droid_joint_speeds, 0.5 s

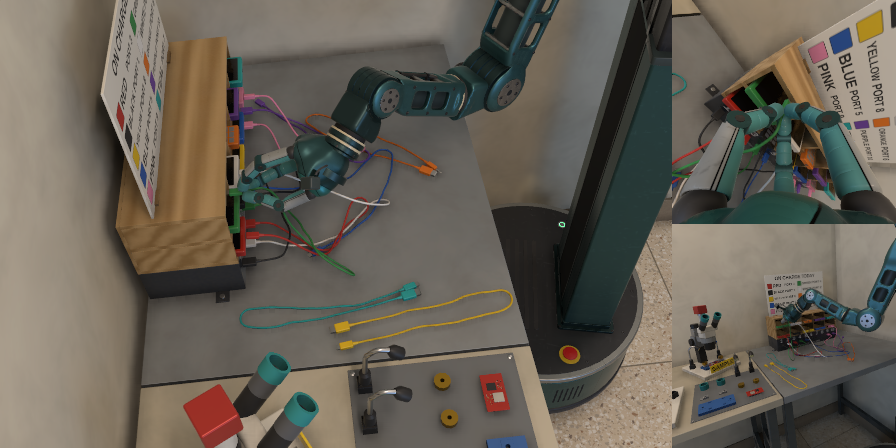R joints -42 15 105 12 -66 68, 536 354 198, 91 22 -35, 37 -80 47, 2, tips 0 -9 153, 8 5 153, -8 5 152. Torso joints 654. Base. Camera 245 1081 1058, 13 -61 -78, -99 -14 -6

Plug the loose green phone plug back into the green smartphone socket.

[-0.04, -0.09, 0.10, -0.04, 0.01, 0.04, 1.00, 0.000, 0.000, 0.000, 0.000, 0.000, 0.000, 0.000, 0.000, 0.000, 0.000, 0.000, 0.000, 0.000]
